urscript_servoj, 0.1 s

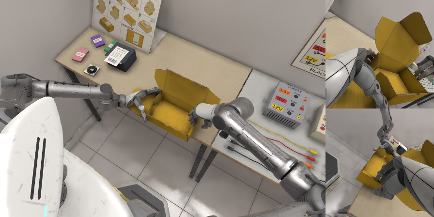R joints 57 57 -70 117 88 -48 -27, 532 -108 887, 0 1 -100, -3 100 1, 22, tips 15 31 135, 26 70 135, 7 70 135, -11 45 69. L joints 22 56 -55 111 140 4 -9, 526 110 835, 4 -96 -29, -100 -4 0, 104, tips 6 30 123, 25 -131 122, 7 -131 123, -11 -129 121. Torso joints 755. Base. Camera 122 -209 1751, 40 28 -88, 55 -84 -2
servoj([0.9889, 0.9893, -1.2226, 2.0485, 1.5324, -0.8361, -0.4764]) # right
rq_move(200) # right
set_thumb([0.015, 0.031, 0.135]) # right
set_index([0.026, 0.070, 0.135]) # right
set_middle([0.007, 0.070, 0.135]) # right
set_ring([-0.011, 0.045, 0.069]) # right
servoj([0.3799, 0.9856, -0.9576, 1.9433, 2.4404, 0.0742, -0.1634]) # left
rq_move(0) # left
set_thumb([0.006, 0.030, 0.123]) # left
set_index([0.025, -0.131, 0.122]) # left
set_middle([0.007, -0.131, 0.123]) # left
set_ring([-0.011, -0.129, 0.121]) # left
set_torso([0.755])
set_base([0.000, 0.000, 0.0000])

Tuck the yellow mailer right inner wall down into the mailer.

servoj([0.9769, 0.9776, -1.2311, 2.0322, 1.5214, -0.8304, -0.4858]) # right
rq_move(198) # right
set_thumb([0.015, 0.031, 0.134]) # right
set_index([0.025, 0.070, 0.135]) # right
set_ring([-0.011, 0.044, 0.071]) # right
servoj([0.3820, 0.9837, -0.9588, 1.9394, 2.4406, 0.0726, -0.1627]) # left
set_thumb([0.006, 0.030, 0.124]) # left
set_base([0.000, 0.000, -0.0001])
